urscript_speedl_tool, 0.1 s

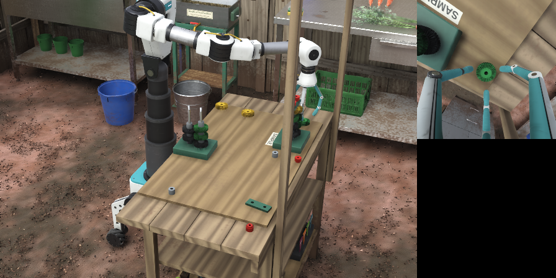R 414 1232 2312, 0 100 0, 36 0 93, 74, tips 0 -43 200, 37 22 200, -38 22 200. Base. Camera 1290, 0 51 86, 100 0 0

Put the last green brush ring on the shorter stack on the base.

speedl(in_tool([0.018, -0.001, 0.084, 0.00, 0.00, 0.00]), a=5)
rq_move(147)
set_thumb([0.000, 0.000, 0.000])
set_index([0.000, 0.000, 0.000])
set_middle([0.000, 0.000, 0.000])
set_base([0.000, 0.000, 0.00])
